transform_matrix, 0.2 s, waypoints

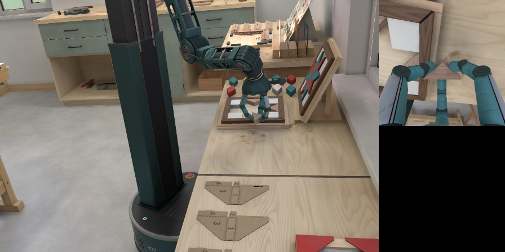R 445 -58 64, 0 0 -100, 4 -100 0, 29, tips 0 -22 152, 20 12 152, -19 11 152. Base. Camera 964 -1175 635, -53 73 -43, 83 55 -11
matrix: 0.999 0.038 0.002 0.445 0.038 -0.999 0.000 -0.058 0.002 0.000 -1.000 0.064; gripper: 0.029; thumb: 0.000 -0.022 0.152; index: 0.020 0.012 0.152; middle: -0.019 0.011 0.152
base: 0.000 0.000 0.000

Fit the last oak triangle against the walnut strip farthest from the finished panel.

matrix: 0.994 -0.112 -0.003 0.330 -0.112 -0.994 -0.003 0.039 -0.003 0.003 -1.000 0.065; gripper: 0.014; thumb: 0.000 -0.019 0.151; index: 0.015 0.009 0.149; middle: -0.014 0.008 0.150
